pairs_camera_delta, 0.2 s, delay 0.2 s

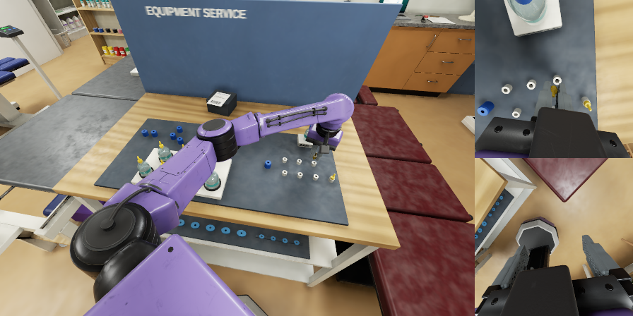R 456 249 258, 0 68 74, 71 52 -48, 94. L 283 -12 689, 6 60 80, 85 38 -35, 12. Base. Head 41 48. Camera 570, 0 -67 -74

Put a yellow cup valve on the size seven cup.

R: position x=-1 y=+0 z=+0 | L: position x=-96 y=-22 z=-28 rotation rx=-0.1 ry=-0.4 rz=-0.2 grip=-3 | base forward=+0 left=+0 turn_left=+0.0
